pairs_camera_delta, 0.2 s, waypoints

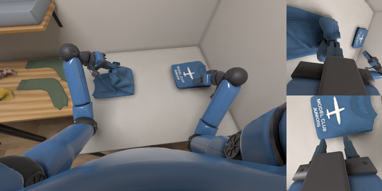R 316 -80 719, -21 -3 98, 98 -2 21, 50. L -173 -158 702, 56 7 83, 78 -39 -49, 4. Base. Camera 1483, 0 -49 -87

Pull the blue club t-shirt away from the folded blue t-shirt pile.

R: position x=+0 y=+0 z=+0 | L: position x=-21 y=+11 z=+14 rotation rx=+0.5 ry=+2.2 rz=-1.2 grip=+2 | base forward=+0 left=+0 turn_left=+0.0
